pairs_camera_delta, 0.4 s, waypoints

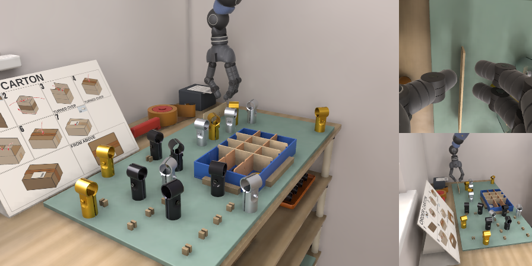R 87 -147 1340, 9 94 33, 83 12 -55, 20, tips 0 -22 176, 15 20 178, -15 20 178. Base. Camera 470, -1 -93 -38

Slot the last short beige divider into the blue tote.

position x=+0 y=+13 z=+5 grip=-5 thumb thumb_x=+0 thumb_y=+3 thumb_z=-2 index index_x=+0 index_y=-4 index_z=-1 middle middle_x=+0 middle_y=-4 middle_z=-2 | base forward=+0 left=+0 turn_left=+0.0
